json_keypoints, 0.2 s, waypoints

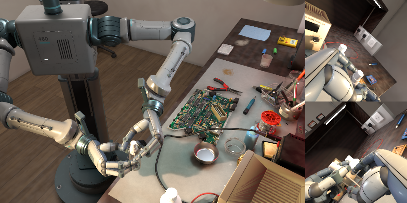R 604 285 109, 2 100 -2, 100 -2 -2, 24, tips 14 29 121, 24 68 123, 6 68 122, -8 28 65, -17 31 57. L 615 283 146, 58 -75 -32, -78 -63 5, 16, tips 15 -23 122, 15 -72 123, 6 -36 87, -9 -31 78, -18 -32 70. Camera 1054 306 694, -76 6 -65, 7 100 0
{"right": {"points": [601.6, 164.7, 111.7, 582.2, 285.1, 109.3, 626.3, 284.1, 108.5], "thumb": [13.7, 28.9, 121.4], "index": [24.0, 67.8, 122.5], "middle": [6.0, 68.3, 122.3], "ring": [-8.2, 28.4, 64.6], "little": [-17.0, 31.4, 56.5]}, "left": {"points": [545.4, 372.4, 184.6, 601.1, 271.3, 147.1, 629.3, 294.0, 145.2], "thumb": [15.4, -22.6, 122.1], "index": [15.0, -72.0, 123.0], "middle": [6.3, -35.9, 86.9], "ring": [-9.1, -31.4, 78.3], "little": [-18.2, -31.9, 70.1]}}

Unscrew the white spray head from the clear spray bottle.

{"right": {"points": [601.3, 165.2, 111.9, 589.5, 285.5, 109.3, 618.3, 284.8, 108.7], "thumb": [18.7, 63.9, 104.4], "index": [22.0, 49.8, 117.5], "middle": [5.0, 48.3, 114.3], "ring": [-8.3, 28.5, 62.8], "little": [-16.4, 31.2, 57.6]}, "left": {"points": [545.5, 372.3, 184.6, 604.0, 273.5, 146.9, 626.6, 291.7, 145.4], "thumb": [15.4, -26.9, 122.1], "index": [15.0, -66.0, 123.0], "middle": [6.1, -36.3, 87.7], "ring": [-9.4, -31.3, 78.2], "little": [-17.5, -32.1, 70.5]}}
